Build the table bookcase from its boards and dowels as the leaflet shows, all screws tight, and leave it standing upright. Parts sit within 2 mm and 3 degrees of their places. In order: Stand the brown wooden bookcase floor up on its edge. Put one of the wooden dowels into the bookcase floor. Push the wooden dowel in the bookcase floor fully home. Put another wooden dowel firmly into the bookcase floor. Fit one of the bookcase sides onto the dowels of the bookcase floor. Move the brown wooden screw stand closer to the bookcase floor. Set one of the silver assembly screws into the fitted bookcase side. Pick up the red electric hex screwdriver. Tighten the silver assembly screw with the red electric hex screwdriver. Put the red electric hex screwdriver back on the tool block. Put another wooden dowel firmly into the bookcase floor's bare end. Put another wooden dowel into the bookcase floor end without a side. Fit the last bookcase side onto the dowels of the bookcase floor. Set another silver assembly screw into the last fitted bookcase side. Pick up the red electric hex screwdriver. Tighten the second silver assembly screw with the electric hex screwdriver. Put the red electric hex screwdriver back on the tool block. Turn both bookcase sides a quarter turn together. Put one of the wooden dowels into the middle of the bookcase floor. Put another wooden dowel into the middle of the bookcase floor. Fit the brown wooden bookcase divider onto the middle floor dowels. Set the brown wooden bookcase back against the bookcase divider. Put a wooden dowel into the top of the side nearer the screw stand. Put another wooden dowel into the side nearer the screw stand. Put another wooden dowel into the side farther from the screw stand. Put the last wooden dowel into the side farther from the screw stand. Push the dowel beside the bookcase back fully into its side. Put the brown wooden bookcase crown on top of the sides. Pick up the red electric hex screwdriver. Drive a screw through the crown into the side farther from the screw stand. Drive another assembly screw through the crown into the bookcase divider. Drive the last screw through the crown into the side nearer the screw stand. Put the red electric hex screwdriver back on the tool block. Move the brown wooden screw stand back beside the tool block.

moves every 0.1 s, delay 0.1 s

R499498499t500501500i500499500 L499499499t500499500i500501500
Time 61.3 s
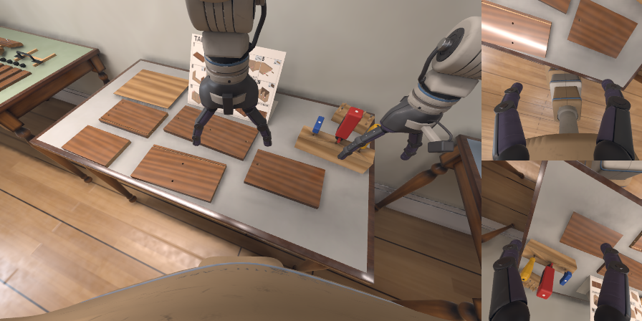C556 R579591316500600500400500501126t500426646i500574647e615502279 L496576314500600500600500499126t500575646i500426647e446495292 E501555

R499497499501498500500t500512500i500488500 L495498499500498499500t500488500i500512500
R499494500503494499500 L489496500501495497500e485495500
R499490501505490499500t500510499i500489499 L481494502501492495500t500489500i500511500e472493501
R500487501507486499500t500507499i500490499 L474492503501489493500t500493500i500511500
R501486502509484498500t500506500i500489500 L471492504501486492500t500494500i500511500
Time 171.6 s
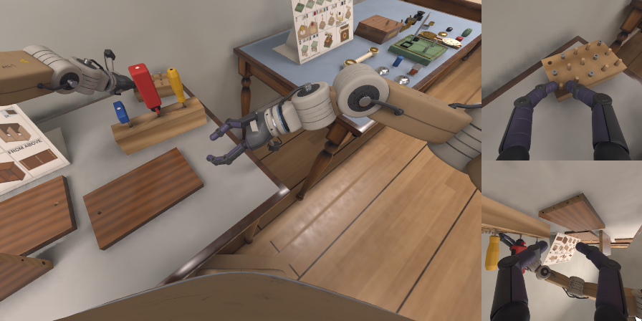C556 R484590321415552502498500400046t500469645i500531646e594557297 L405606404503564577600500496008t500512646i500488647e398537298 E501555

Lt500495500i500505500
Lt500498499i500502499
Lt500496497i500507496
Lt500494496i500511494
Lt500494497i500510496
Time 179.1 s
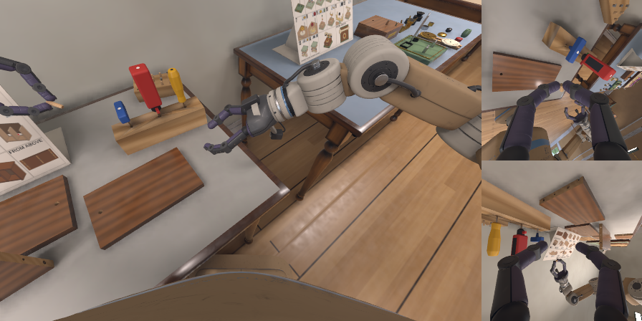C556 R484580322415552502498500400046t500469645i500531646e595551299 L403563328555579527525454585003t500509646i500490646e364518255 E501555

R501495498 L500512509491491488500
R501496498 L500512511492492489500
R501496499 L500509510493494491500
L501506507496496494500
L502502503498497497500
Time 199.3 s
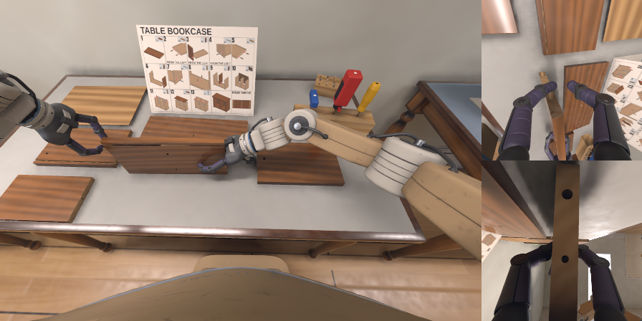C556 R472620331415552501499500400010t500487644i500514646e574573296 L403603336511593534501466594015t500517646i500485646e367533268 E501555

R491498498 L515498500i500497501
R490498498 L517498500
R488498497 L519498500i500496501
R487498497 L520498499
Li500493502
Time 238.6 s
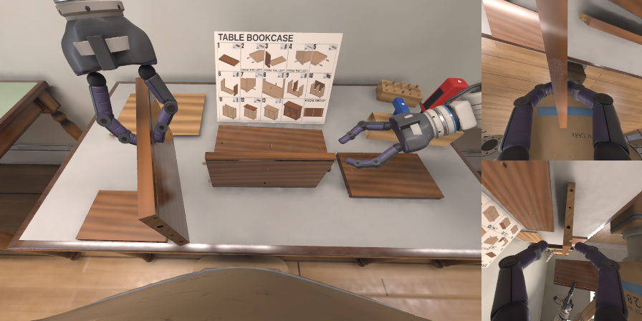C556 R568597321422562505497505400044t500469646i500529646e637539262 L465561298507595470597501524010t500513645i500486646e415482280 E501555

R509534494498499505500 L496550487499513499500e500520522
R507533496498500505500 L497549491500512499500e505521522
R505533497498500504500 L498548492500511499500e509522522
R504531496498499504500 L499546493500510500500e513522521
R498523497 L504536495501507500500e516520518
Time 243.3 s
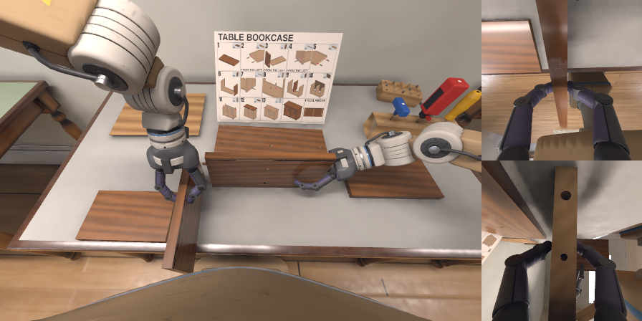C556 R541620319415553501499500400026t500479646i500522646e627554274 L469599292499595469600500499010t500513645i500486646e425500296 E501555

Rt500505500i500496500
Rt500505500i500496500
Rt500505500i500496500
Rt500500499i500496501
Rt500499499i500496500
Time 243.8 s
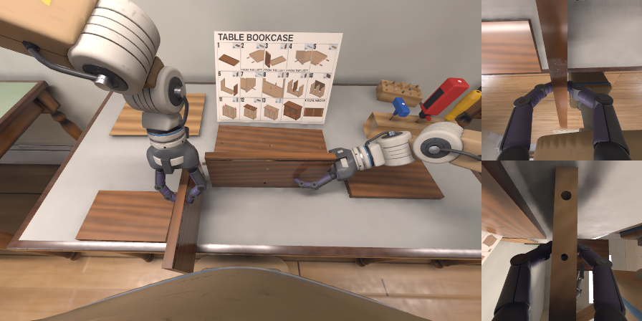C556 R541620319415553501499500400016t500485647i500517647e627554274 L469599292499595469600500499010t500513645i500486646e425500296 E501555

Rt500516493i500479491
Rt500532483i500461474
R499498499t500541472i500450457 Lt500465477i500551455
Rt500539473
hold
hold
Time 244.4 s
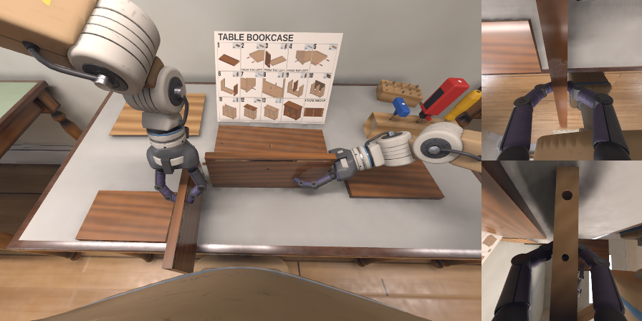C556 R541620319415553501499500400011t500487645i500515646e627554274 L469599292499595469600500499010t500513645i500486646e425500296 E501555

hold
hold
R499497499
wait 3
L501499499500500501500
L504501498
L505502498499500501500
L505501499
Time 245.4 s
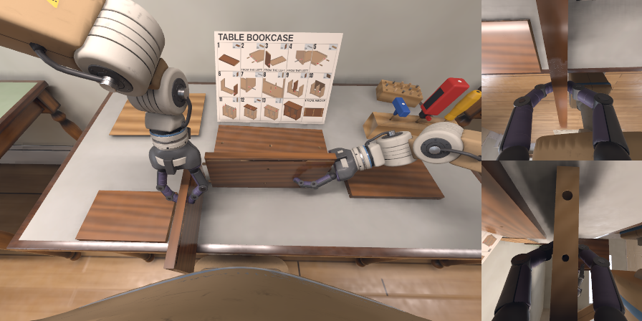C556 R541620319415553501499500400011t500487645i500515646e627554274 L470600292498595468600501499010t500513645i500486646e427501297 E501555

L506499499
L506498499
L505498499
L503498499
hold
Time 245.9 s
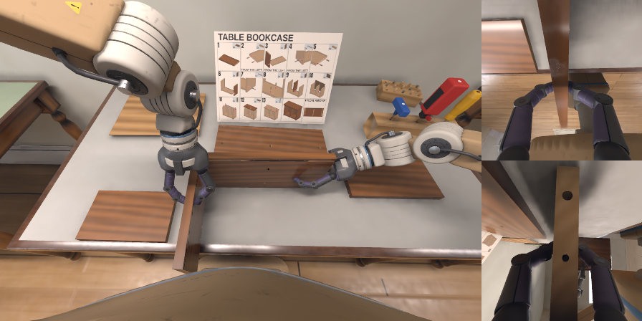C556 R541620319415553501499500400011t500487645i500515646e627554274 L473601292497595468600502499010t500513645i500486646e430502297 E501555

L500498499
hold
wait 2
L496498499
Rt500538474i500450456 L493497499500501499500
L493497499
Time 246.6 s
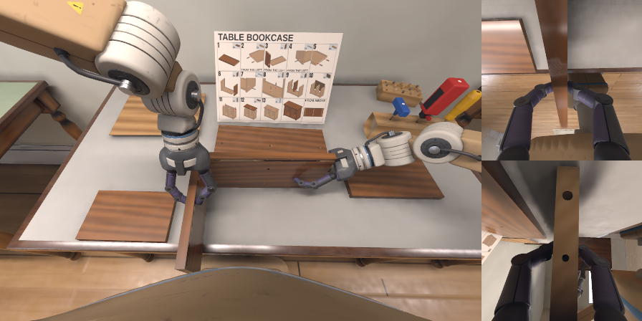C556 R541620319415553501499500400011t500487645i500515646e627554274 L473601292498595468600502499010t500513645i500486646e429502297 E501555

L495498498500501499500
L500498498
L504498499
L506498499
L504498499
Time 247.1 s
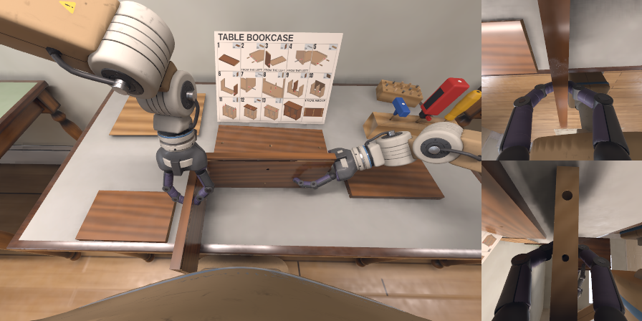C556 R541620319415553501499500400011t500488645i500515646e627554274 L473601292499595468600501497010t500513645i500486646e429502298 E501555

hold
L500498499
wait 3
L500499499t500481490i500532482
Lt500501500i500501500
Lt500502500i500498500
Lt500504500i500497500
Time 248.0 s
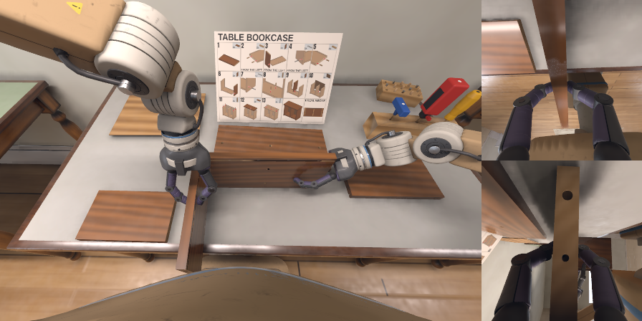C556 R541620319415553501499500400011t500488645i500515646e627554274 L474601292499595468600501498014t500514645i500484646e430502298 E501555

Lt500507501i500495500
Lt500507501i500494500
Lt500505501i500495500
Li500498500
L498497498t500502500
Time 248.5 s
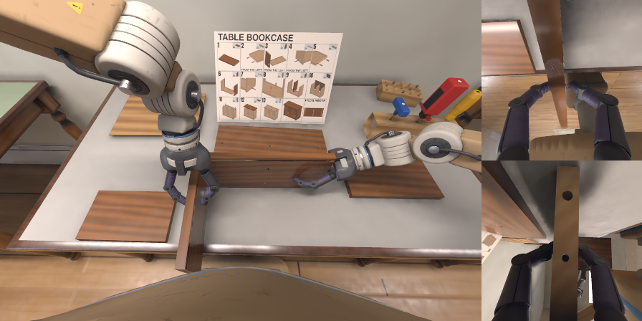C556 R541620319415553501499500400011t500488645i500515646e627554274 L474601292499595468600500497029t500522646i500477646e430502298 E501555

L498492498
L499487499t500501500
L499482499
Rt500537475 L499479499
L499480499
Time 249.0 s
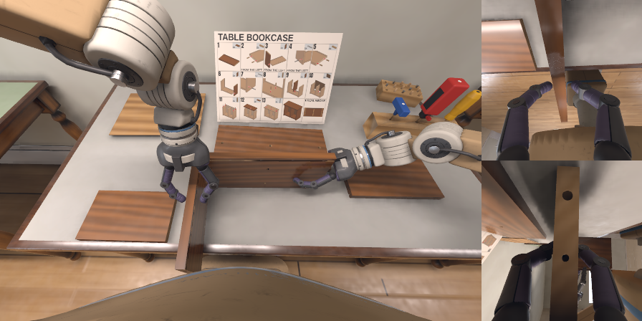C556 R541620319415553501499500400011t500488645i500515646e627554274 L474595292499595468600500498030t500524646i500477646e428498295 E501555

L499485499
hold
hold
hold
L499490499501496501500t500496500i500504500
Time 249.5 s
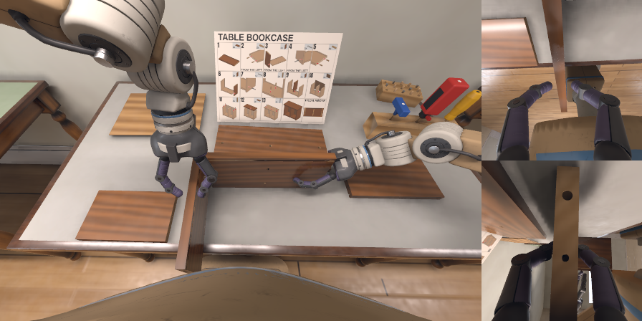C556 R541620319415553501499500400011t500487645i500515646e627554274 L474590292499595468600500497030t500524646i500477646e427496294 E501555

L498480501501492501500
L496470503501487501500t500496500i500504500
L496466505501483500500t500496500i500504500
L495465506501481501500t500490497i500514495
L494470507501482501500t500498500i500503500
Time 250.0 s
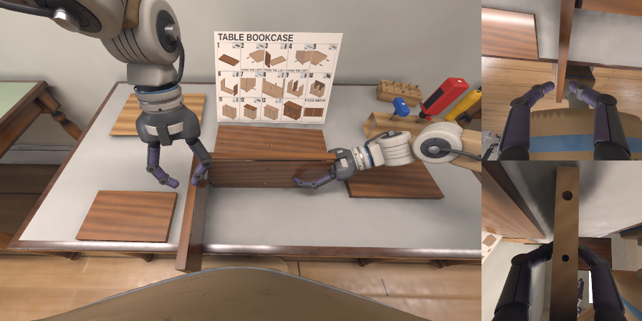C556 R541620319415553501499500400011t500487645i500515646e627554274 L473578294505595470598501519019t500518646i500482646e420490288 E501555

L494474510501481501500t500489496i500517494
L493479511500481501500t500504502i500495503e493493491
L493483512500481501500e494494493
L493488511501482501500i500491503e494498497
L492494513502482501500
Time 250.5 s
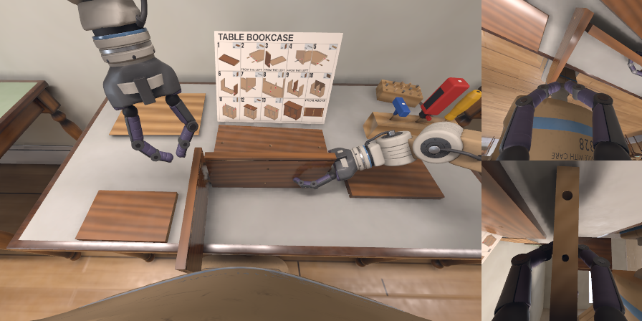C556 R541620319415553501499500400011t500487645i500515646e627554274 L470566301513596474585503552013t500516646i500486646e414486284 E501555

Ri500449455 L492499513501482502500
L492505513501482502500
L492510513502481501500
L491515513502481501500
L492520513501482501500
